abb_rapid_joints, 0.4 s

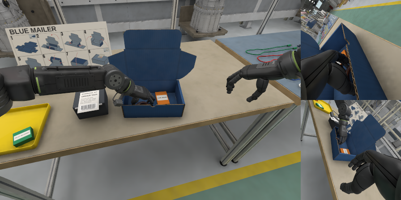R joints 97 80 -79 117 108 -66 -13, 448 -268 187, 4 4 -100, 64 77 6, 43, tips 13 11 104, 18 67 105, 3 67 105, -10 68 102, -23 70 92. L joints 97 32 -110 93 104 -37 -26, 546 34 26, 12 3 -99, -22 98 0, 56, tips 13 -6 105, 18 -75 105, 4 -74 105, -10 -68 102, -23 -70 92. Torso joints 601. Base. Head 0 45. Camera 135 -1 474, 71 0 -71, 0 -100 0
T_ROB_R: MoveAbsJ [97.0,80.1,-78.8,116.9,108.0,-66.1,-12.9], vmax, fine, tool0;
T_ROB_R: g_MoveTo 43.4;
T_ROB_R: Set_thumb [12.7,11.4,104.3];
T_ROB_R: Set_index [17.6,67.3,105.4];
T_ROB_R: Set_middle [3.2,67.5,105.1];
T_ROB_R: Set_ring [-10.3,67.8,102.1];
T_ROB_R: Set_little [-22.9,69.8,91.9];
T_ROB_L: MoveAbsJ [96.9,32.4,-110.0,93.0,104.5,-36.6,-26.5], vmax, fine, tool0;
T_ROB_L: g_MoveTo 55.5;
T_ROB_L: Set_thumb [13.2,-6.4,104.7];
T_ROB_L: Set_index [17.5,-74.7,105.4];
T_ROB_L: Set_middle [3.6,-74.4,105.1];
T_ROB_L: Set_ring [-10.3,-68.4,102.1];
T_ROB_L: Set_little [-23.1,-69.9,91.9];
Set_torso [600.9];
Set_base [0.0,0.0,0.0];
Set_head [0.1,44.8];

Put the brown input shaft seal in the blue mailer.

T_ROB_R: MoveAbsJ [96.9,80.2,-78.9,117.0,107.9,-66.0,-13.0], vmax, fine, tool0;
T_ROB_R: g_MoveTo 43.6;
T_ROB_R: Set_thumb [12.8,11.7,104.5];
T_ROB_R: Set_index [17.5,68.1,105.4];
T_ROB_R: Set_middle [3.3,67.3,105.0];
T_ROB_R: Set_ring [-10.3,68.0,101.6];
T_ROB_L: MoveAbsJ [96.1,32.2,-110.7,92.6,104.0,-35.5,-26.6], vmax, fine, tool0;
T_ROB_L: g_MoveTo 40.5;
T_ROB_L: Set_thumb [13.8,-28.3,102.3];
T_ROB_L: Set_index [16.1,-60.6,104.4];
T_ROB_L: Set_middle [3.5,-66.3,104.9];
T_ROB_L: Set_ring [-10.3,-68.2,102.1];
T_ROB_L: Set_little [-23.2,-69.9,91.9];
Set_torso [601.9];
Set_base [-0.1,0.2,0.0];
